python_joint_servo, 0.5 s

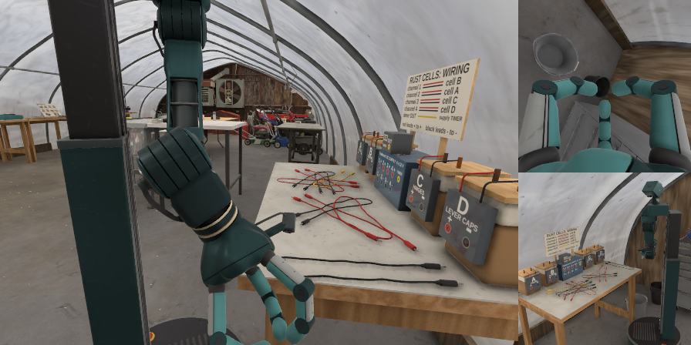R joints 99 22 89 33 -112 15, 112 -505 61, 28 -63 -72, -46 -75 48, 25, tips 0 -21 136, 18 10 136, -18 10 136. Torso joints 671. Base. Camera -8 -709 327, 37 89 -25, 92 -38 2
arm.servo_j([1.730, 0.379, 1.552, 0.578, -1.956, 0.254])
arm.gripper.move(0.025)
arm.move_thumb(0.000, -0.021, 0.136)
arm.move_index(0.018, 0.010, 0.136)
arm.move_middle(-0.018, 0.010, 0.136)
torso.move(0.671)
base.move(0.000, 0.000, 0.000)

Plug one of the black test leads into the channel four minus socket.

arm.servo_j([1.737, 0.379, 1.551, 0.581, -1.958, 0.249])
arm.move_index(0.018, 0.011, 0.137)
arm.move_middle(-0.018, 0.011, 0.136)
base.move(0.035, 0.003, 0.160)
